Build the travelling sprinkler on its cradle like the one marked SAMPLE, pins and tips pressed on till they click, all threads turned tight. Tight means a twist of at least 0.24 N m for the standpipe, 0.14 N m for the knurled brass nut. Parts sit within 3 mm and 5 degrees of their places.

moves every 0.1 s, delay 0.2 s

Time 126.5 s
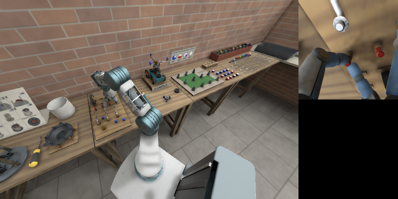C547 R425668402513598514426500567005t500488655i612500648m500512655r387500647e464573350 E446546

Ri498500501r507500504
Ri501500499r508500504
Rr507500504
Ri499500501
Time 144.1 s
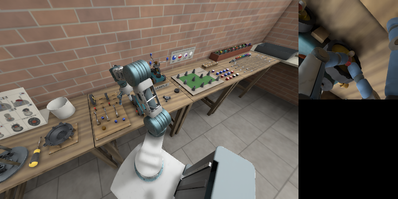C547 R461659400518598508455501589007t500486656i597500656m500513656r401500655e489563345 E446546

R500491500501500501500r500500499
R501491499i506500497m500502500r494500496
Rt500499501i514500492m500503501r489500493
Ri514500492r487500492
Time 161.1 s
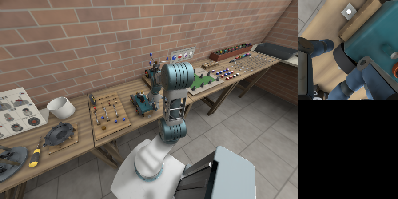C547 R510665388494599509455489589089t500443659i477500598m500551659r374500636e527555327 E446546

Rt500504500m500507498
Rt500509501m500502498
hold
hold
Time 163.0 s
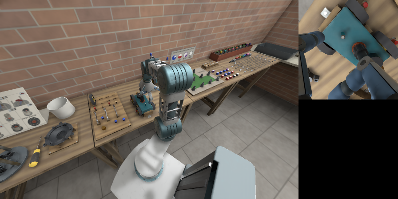C547 R493640391493599508455489589118t500432657i477500598m500568658r374500636e522553322 E446546

R447485510499499502500
R446487510
R446490509500499503500
R446492508500500503500
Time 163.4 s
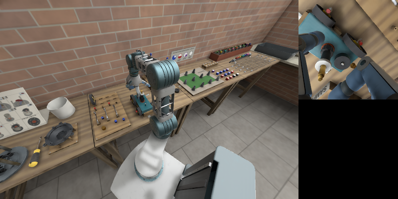C547 R470632395491599507455490589118t500432657i477500598m500568658r374500636e512554330 E446546

R446494507499499503500
R444496507499499503500
R445499506499499504500
R445501505500499504500
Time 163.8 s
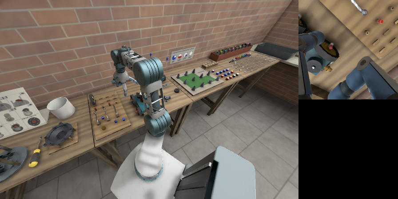C547 R447629399487599506454489588118t500432657i477500598m500568658r374500636e499557339 E446546

R445503504500499504500
R445505503499499504500
R445507503499499504500e465518519
R446510503499500505500
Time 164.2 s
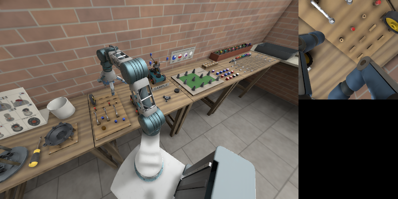C547 R423629401483598504454488588118t500432657i477500598m500568658r374500636e483561347 E446546

R446511502499499505500
R446512502499499505500
R447514502499499504500
R452517502499499504500
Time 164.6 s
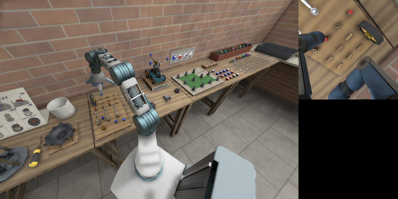C547 R399633402477597502453488588118t500432657i477500598m500568658r374500636e467570354 E446546

R458518502500499504500
R472516501500500503500
R486512501
R496506502
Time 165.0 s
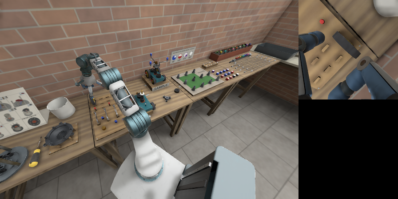C547 R379640402472596500452487587118t500432657i477500598m500568658r374500636e451580359 E446546

R499502501
hold
hold
hold
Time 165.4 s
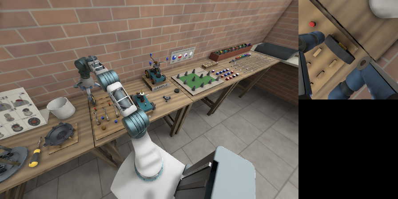C547 R375644402471596499453486587118t500432657i477500598m500568658r374500636e448583359 E446546

hold
R500505500
R500511500
R501520499e506504501
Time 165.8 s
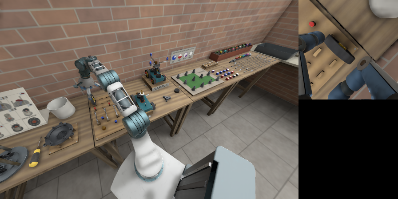C547 R375644402471596500453486587118t500432657i477500598m500568658r374500636e448583359 E446546

R501527499
R501530500
R500527500
R500521500
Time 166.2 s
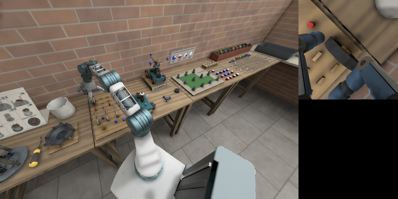C547 R375653402471596499453486587118t500432657i477500598m500568658r374500636e450584359 E446546

R500514501
R500507500
hold
hold
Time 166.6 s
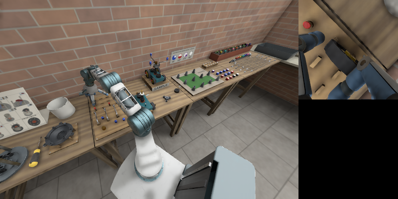C547 R375661402471596500453486587118t500432657i477500598m500568658r374500636e450586360 E446546

hold
Rt500513500m500489500
Rt500515500m500485500
hold
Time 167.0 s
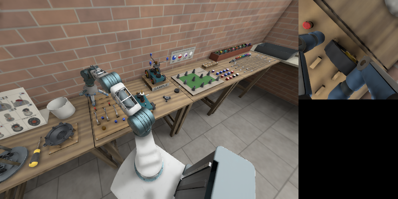C547 R375662402471596500453486587117t500432657i477500598m500568658r374500636e450586360 E446546

hold
Rt500506500m500494500
Rt500508499m500491499
Rt500510499m500488498
Rt500511499m500485498
Rt500512499m500482497
Rm500479497
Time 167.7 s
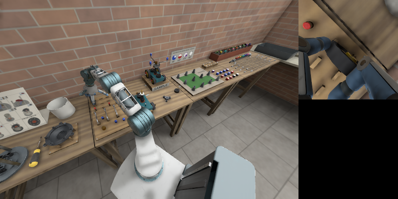C547 R375661402471596500453486587092t500445658i477500598m500557658r374500636e450586360 E446546

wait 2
R500493500
R502485500
R511475501
R523468503
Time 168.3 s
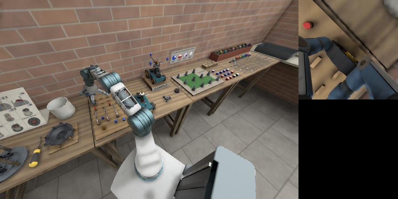C547 R375660402471596500453486587092t500445658i477500598m500556658r374500636e450586359 E446546

R537469505
R547476506
R553482507
R555485507e543484498
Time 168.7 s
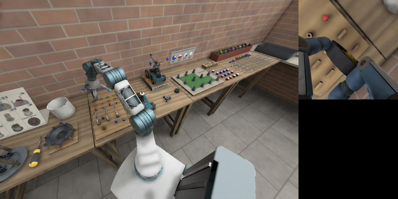C547 R387648404471596500453486587092t500445658i477500598m500556658r374500636e458579359 E446546

R555488507
R555490507
R555492507
R555493507
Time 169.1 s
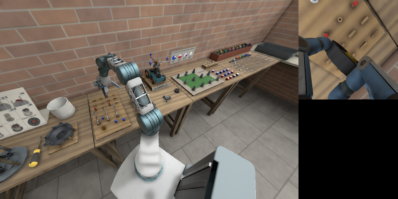C547 R410642407471596500453485587092t500445658i477500598m500556658r374500636e476571357 E446546

R556493507
R556494508
R556495508
R556496507
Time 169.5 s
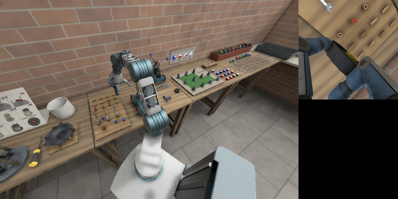C547 R434639410471596500453486587092t500445658i477500598m500556658r374500636e492565354 E446546

R556496507
R555496508
R555497508499501499500
R556498508498501499500e528504504
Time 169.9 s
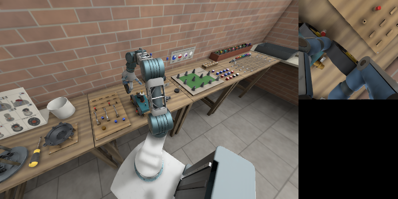C547 R458637414471596500453486587092t500445658i477500598m500556658r374500636e505563352 E446546

R556500509e528507507
R556502509498500499500e526507508
R554506509497500499500e523509512
R551511510497500498500e521513515
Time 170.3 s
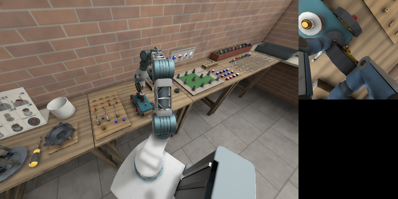C547 R482636417471596499454488588092t500445658i477500598m500556658r374500636e517564353 E446546

R543525510495501497500
R532537509493501496500
R519544507494501497500
R511543505497500497500
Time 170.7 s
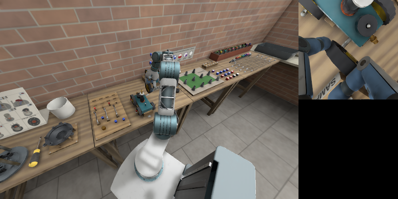C547 R502644421474596493454494589092t500445658i477500598m500556658r374500636e526569360 E446546

R505532502499500498500
R500520501
R498510500
R499503500
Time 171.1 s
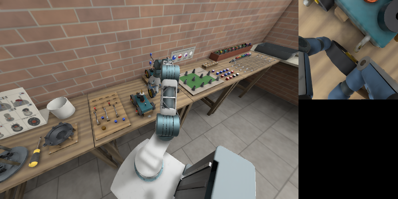C547 R507660423477596488454500589092t500445658i477500598m500556658r374500636e529577365 E446546

hold
hold
R499499499
R497499498
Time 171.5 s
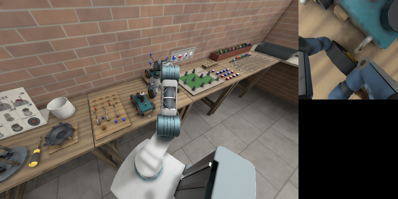C547 R507662423477597488454500589092t500445658i477500598m500556658r374500636e529577365 E446546

R495499498
R494499498
R494500497
R495500497
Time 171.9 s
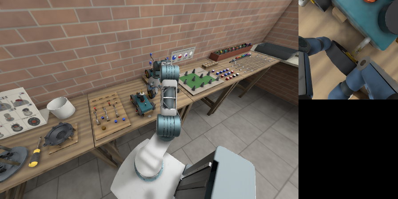C547 R505661422477597488454500589092t500445658i477500598m500556658r374500636e528577364 E446546

R495499497
R495499497
R495500497
R495500497
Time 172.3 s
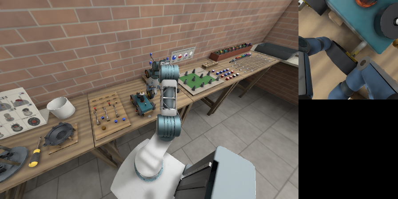C547 R503661421477597488454500589092t500445658i477500598m500556658r374500636e527576364 E446546

R495499497
R495499497
R494499497
R494499497e500501498
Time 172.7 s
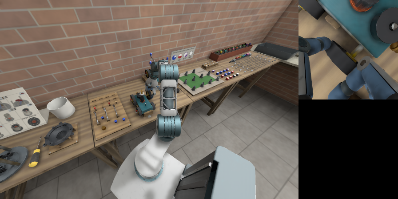C547 R501662420477597488454500589092t500445658i477500598m500556658r374500636e526575363 E446546

R494499497
R496499497
R495499497
R494499497
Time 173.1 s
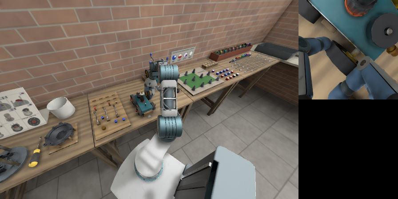C547 R499662419477597488454500589092t500445658i477500598m500556658r374500636e525575362 E446546

R494499497
R495499497
R495499497
R496499497
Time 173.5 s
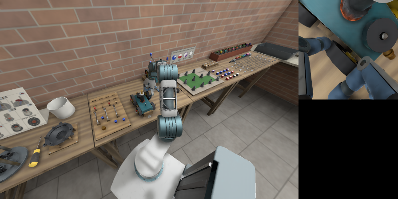C547 R496662418477597488454500589092t500445658i477500598m500556658r374500636e525574361 E446546

R496499498
hold
R499499499
hold
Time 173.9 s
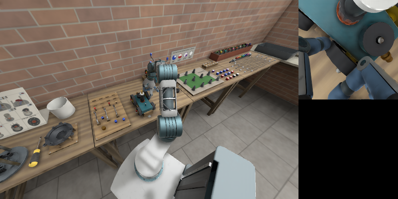C547 R495662417477597488454500589092t500445658i477500598m500556658r374500636e524573361 E446546

hold
Rt500484500m500512500
Rt500471497m500520499
Rt500461493m500523498
R500501500t500487498m500514499
Rt500508501m500499500
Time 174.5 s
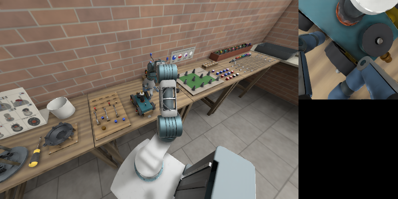C547 R494661417477597488454500589123t500426657i477500598m500568658r374500636e524573361 E446546

R500500500t500518504m500493501
Rt500513502
Rt500507501m500496500
hold
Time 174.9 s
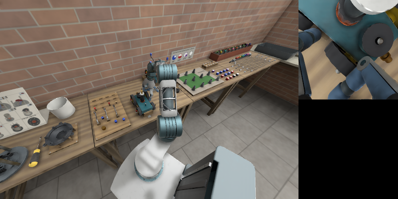C547 R494661417477597488454500589125t500427657i477500598m500572657r374500636e524573361 E446546

hold
Rm500499500
hold
R500499500
R500495500
R500488500
R501479500
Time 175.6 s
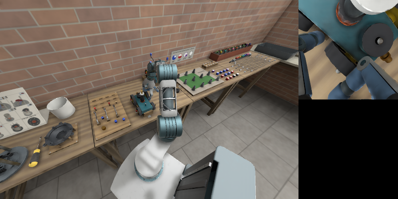C547 R494661417477597488454500589118t500431658i477500598m500569657r374500636e524573361 E446546

R501473500
R501476500
R501484500
R500493500
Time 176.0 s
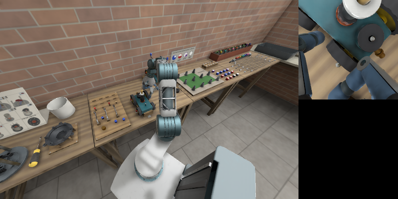C547 R495655417477597489454500589118t500431658i477500598m500568657r374500636e524571359 E446546

R500498500
hold
hold
R497495500500499500500t500512500i542500556m500488500r502500502
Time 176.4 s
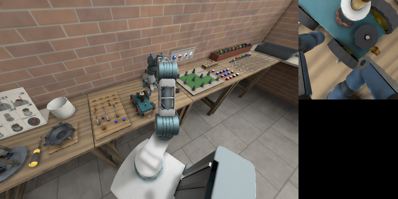C547 R495649417477597488454500589118t500431658i477500598m500568657r374500636e523570359 E446546

R493490501500497500500i622500557
R482488504501493499500t500511500i645500529m500488500
R470489506502489498500t500512500m500488500
R460492506502486497500t500512500m500488500
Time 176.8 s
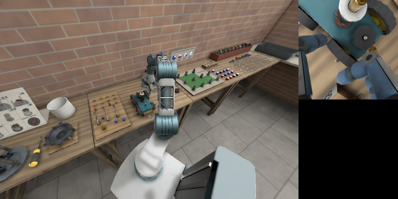C547 R494647417477597488452500588102t500440658i506500647m500561657r375500637e522570360 E446546

R455495504502485497500t500512500m500488500
R452497499501487498500t500513500m500488500
R450497493501490499500t500513500m500488500
R450498488501493499500t500513500m500488500e473502500
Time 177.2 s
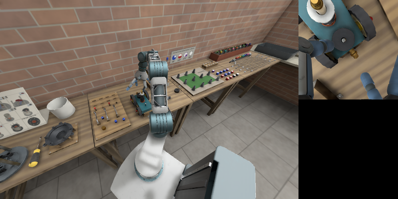C547 R478643419483598487436500577075t500454658i622500640m500548658r376500638e511571365 E446546

R450498484501495499500t500513500m500488500e474501498
R451499482500497500500t500512500m500488500
R450499481500497500500t500506500m500489500
R451500479t500504500m500495500
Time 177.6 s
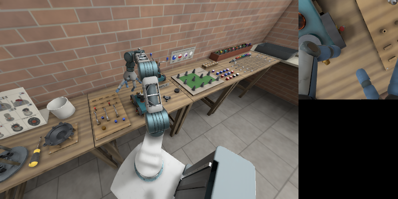C547 R457643415487598486428500569045t500470658i624500638m500534658r376500638e498572365 E446546

R452500479500499500500t500502499
R452499478t500506498i499500501m500493497r502500502
R452500478t500500499i501500500m500497500r500500501
R452501477t500499500m500498500
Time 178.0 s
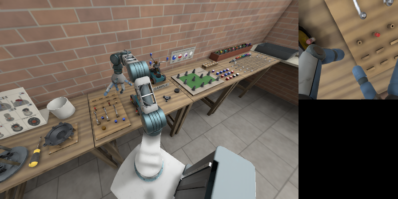C547 R436642406488598486426500567029t500477658i624500638m500525658r376500638e486571362 E446546

R453501478
R452502478t500499501e471506495
R452504478
R453508477
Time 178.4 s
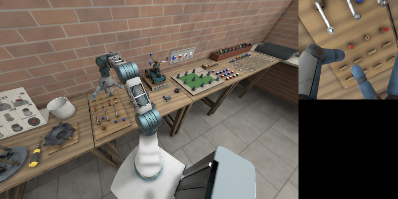C547 R416643396488598486426500567025t500478657i624500638m500522657r376500638e473571359 E446546

R454511478
R460515481
R469519485
R481518491
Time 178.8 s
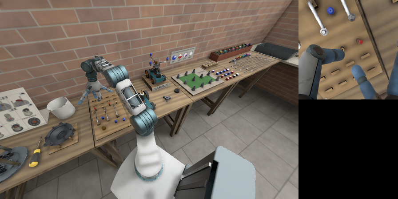C547 R396646386488598486426501567026t500477658i624500638m500522657r376500638e459575356 E446546

R492514496
R499508500
hold
R500500500
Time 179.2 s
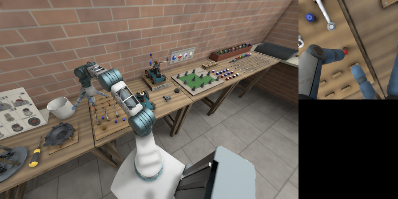C547 R387654382488598486426501567026t500477658i624500638m500522657r376500638e453579355 E446546

hold
R500500500
R500506500
R499513500
R499523500
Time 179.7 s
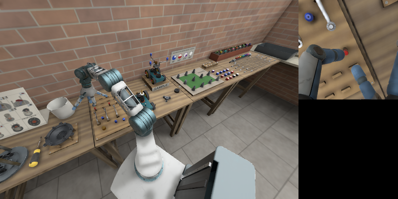C547 R386654382487598486426500567026t500477658i624500638m500522657r376500638e453579355 E446546

R499529500e500513502
R500526499
R501517500
R500508500
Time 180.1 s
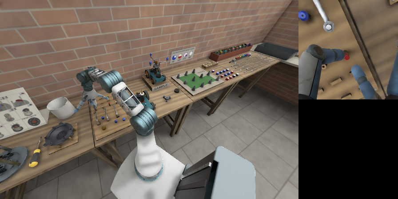C547 R386663382488598486426500567026t500477658i624500638m500522657r376500638e453582355 E446546

hold
hold
hold
Rt500511500m500490500
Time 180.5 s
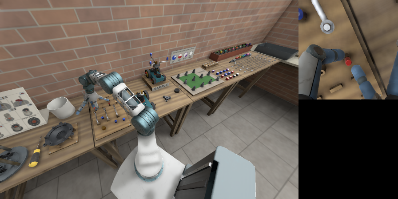C547 R386668382487598486426500567026t500477658i624500638m500522657r376500638e453584356 E446546

Rt500506498i499500501m500492497r501500501
Rt500504499i499500500m500497500r500500499
Rt500504500i499500500m500496501
Rt500503501i501500499m500499502r499500499
Rt500504501m500497501
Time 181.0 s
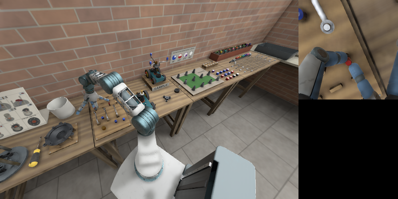C547 R386668382487598486426500567012t500484656i624500639m500515656r377500639e453584356 E446546

Rt500505497i500500501m500491495r500500501
Rt500513491i495500505m500478486r505500505
Rt500517488i493500506m500473481r507500506
Rt500515490i493500506m500476484r507500506
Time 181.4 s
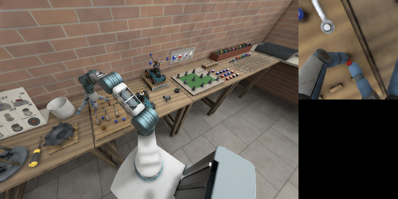C547 R386667382487598486426500567008t500487658i624500638m500514658r376500638e453584356 E446546

Rt500519488i493500505m500471479r507500505
Rt500520487i493500505m500469477r507500505
Ri493500505r507500505
Ri493500505r507500505
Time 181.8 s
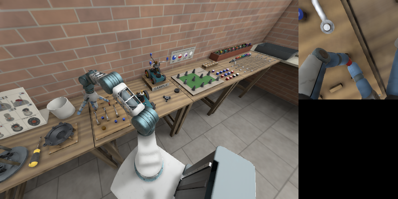C547 R386668382487598486426500567005t500488656i617500644m500512656r383500644e453584356 E446546

Ri493500505r507500505
Ri493500504r507500504
Ri494500504r507500504
hold
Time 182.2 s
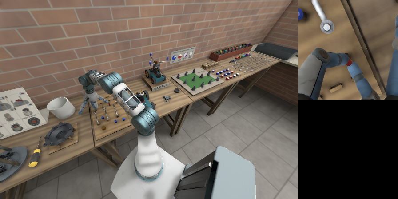C547 R386668382487598486426500567005t500488655i609500650m500512656r391500650e453584356 E446546

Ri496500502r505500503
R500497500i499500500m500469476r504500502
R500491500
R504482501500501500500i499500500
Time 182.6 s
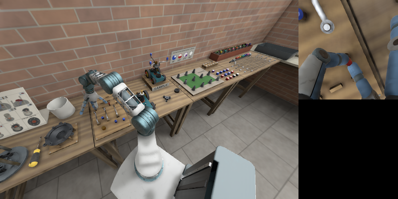C547 R386668382487598486426500567005t500488655i603500654m500512656r398500654e453584356 E446546

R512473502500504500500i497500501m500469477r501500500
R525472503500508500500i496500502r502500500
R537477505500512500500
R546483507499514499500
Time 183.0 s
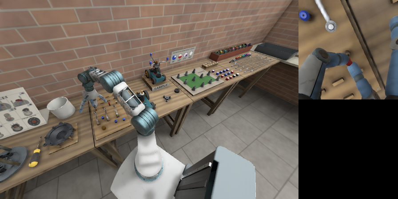C547 R389661382487598486428500569005t500488655i601500654m500512656r401500655e455580355 E446546

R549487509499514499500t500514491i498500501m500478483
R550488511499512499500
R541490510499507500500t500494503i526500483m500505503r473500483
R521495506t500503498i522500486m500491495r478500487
